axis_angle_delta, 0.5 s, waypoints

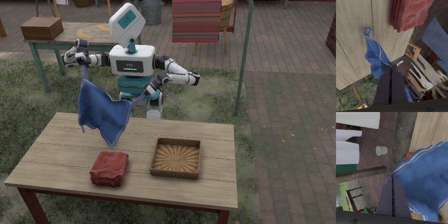R 637 -125 1251, 77 25 -58, -60 -1 -80, 2. L 586 130 1072, 47 -70 -54, 86 22 46, 2. Base. Camera 1974 600 2106, -79 -14 -60, -15 99 -3

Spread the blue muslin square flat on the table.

right position: 2.3 -2.0 -2.4; rotation: -0.39 -0.56 -0.73 1.6; gripper: 0.0
left position: 4.0 1.9 4.6; rotation: 0.79 -0.51 0.35 17.8; gripper: 0.0
base: 0.0 0.0 0.0
